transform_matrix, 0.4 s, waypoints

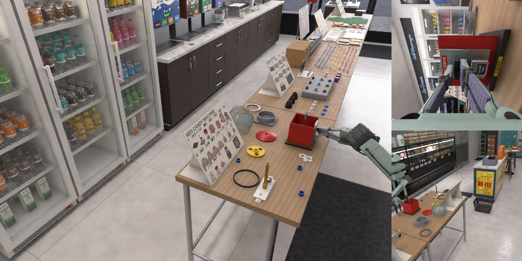R 688 -446 107, 100 0 0, 0 0 -100, 13. Base. Camera 599 1104 998, 44 -73 -53, -87 -50 -3
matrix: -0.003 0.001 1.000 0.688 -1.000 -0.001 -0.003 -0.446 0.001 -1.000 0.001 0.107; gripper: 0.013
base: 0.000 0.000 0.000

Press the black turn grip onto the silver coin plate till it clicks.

matrix: 0.006 0.001 1.000 0.699 -1.000 -0.001 0.006 -0.446 0.001 -1.000 0.001 0.106; gripper: 0.000
